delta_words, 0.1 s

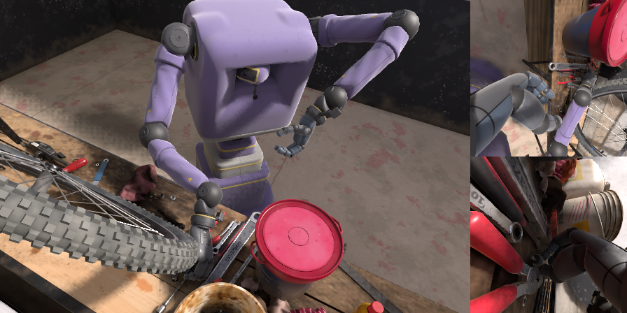R -65 739 313, -54 72 -44, 44 -21 -88, 9, tips 17 29 106, 26 53 107, 7 53 107. L 171 545 615, -95 1 -33, -10 -96 25, 34, tips 17 -15 105, 26 -65 106, 7 -65 106. Camera 757, 5 71 71, 100 -7 0

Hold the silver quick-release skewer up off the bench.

R down 4 away 2 tipaway 0 open 1t501498500i500498500m500498500 L right 0t500500500i500500500m500500500
